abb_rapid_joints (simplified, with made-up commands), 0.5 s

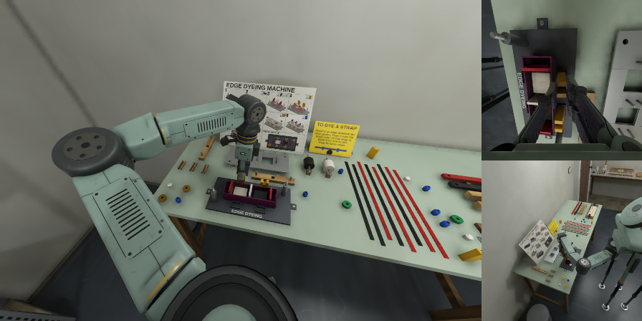R joints -44 105 87 111 72 94 -137, 648 -80 81, -9 10 -99, 93 -35 -12, 15. Torso joints 618. Base. Camera 237 -12 552, 71 -11 -70, -15 -99 0
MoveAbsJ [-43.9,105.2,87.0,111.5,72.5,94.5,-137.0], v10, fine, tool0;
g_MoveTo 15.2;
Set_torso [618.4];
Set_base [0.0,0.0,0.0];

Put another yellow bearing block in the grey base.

MoveAbsJ [-50.0,103.1,85.0,117.8,76.0,88.7,-137.5], v60, fine, tool0;
g_MoveTo 0.4;
Set_base [0.0,0.1,0.0];
